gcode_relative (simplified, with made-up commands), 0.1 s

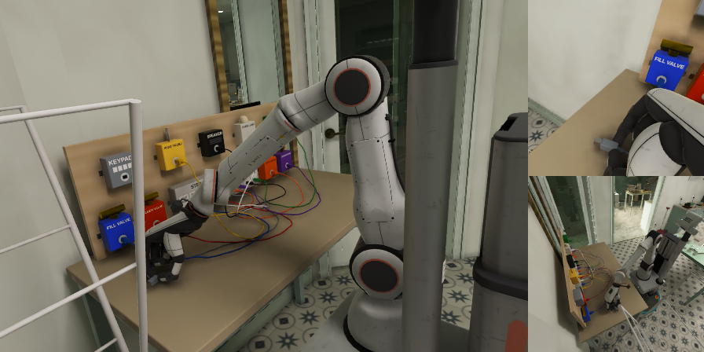R 548 249 2, -8 41 -91, 98 20 0, 0, tips 24 51 154, 26 81 156, 9 62 92, -14 58 82, -30 58 74. Base. Camera -176 591 485, 65 -70 -30, -75 -65 -10

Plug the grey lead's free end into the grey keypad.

G91 G1 X-0.9 Y-1.7 Z14.0 A0.1 B0.0 C-2.5 S0.0
M100 (thumb) -0.2 -1.9 1.1
M100 (index) 0.0 1.0 1.2
M100 (middle) 0.0 1.3 -0.6
M100 (little) -0.3 0.6 -0.9
